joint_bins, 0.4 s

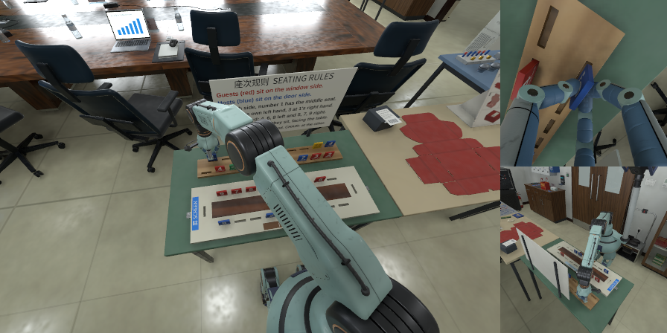R joints -30 65 46 -4 64 27, 568 349 36, -2 0 -100, 100 8 -2, 3, tips 0 -13 146, 6 5 144, -6 6 144. Torso joints 277. Base. Camera 43 205 719, 55 -4 -83, -7 -100 0

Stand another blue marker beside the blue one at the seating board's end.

125 82 198 127 105 133 24 128 127 129 129 127 128 127 127 128 128 128 128 128
